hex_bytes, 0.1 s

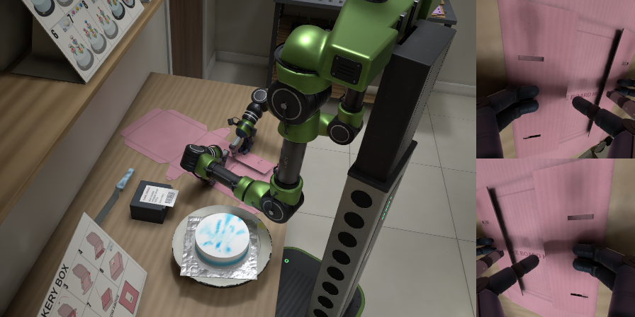R 63 1204 1332, -20 93 -30, 53 36 77, 45, tips 0 -31 130, 12 31 130, -12 30 130. L -8 1203 1228, 21 93 30, 53 -37 76, 45, tips 0 31 129, 12 -30 131, -12 -30 130. Base. Camera 1221, 4 68 74, 100 -5 0

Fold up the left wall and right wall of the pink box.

80683F70F7D77FE8029F38008008008008008008008008008047BE70D8287FE7FF9EA800800800800800800800800800800800800
